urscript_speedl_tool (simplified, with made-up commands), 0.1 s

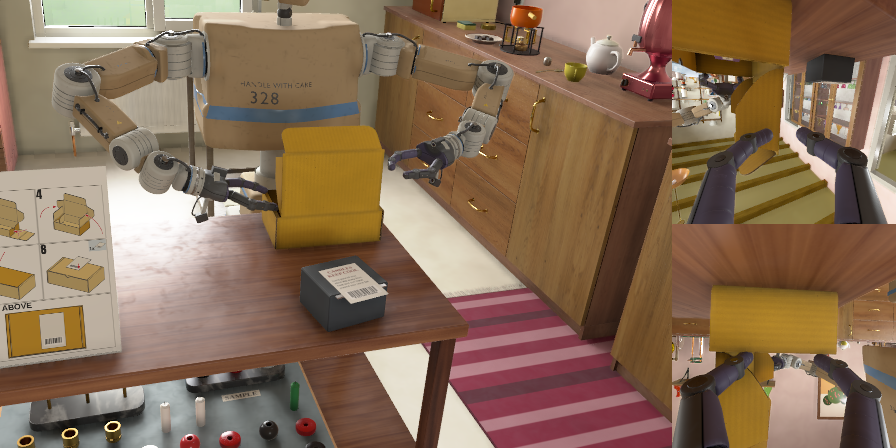R -112 612 1346, 90 32 31, -33 -1 95, 70, tips 0 -44 146, 0 43 146. L 175 537 1366, -73 11 -67, 68 9 -73, 26, tips 0 22 146, 0 -21 147. Base. Camera 1497, 3 44 90, 100 -6 0

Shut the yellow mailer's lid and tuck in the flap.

right: speedl(in_tool([0.000, 0.000, 0.000, 0.00, 0.00, 0.00]), a=5)
right: rq_move(116)
right: set_thumb([0.000, 0.000, 0.000])
right: set_index([0.000, 0.000, 0.000])
left: speedl(in_tool([-0.107, -0.016, -0.002, 0.28, 0.33, -1.02]), a=5)
left: rq_move(195)
left: set_thumb([0.000, 0.000, 0.000])
left: set_index([0.000, 0.000, 0.000])
set_base([0.000, 0.000, 0.00])
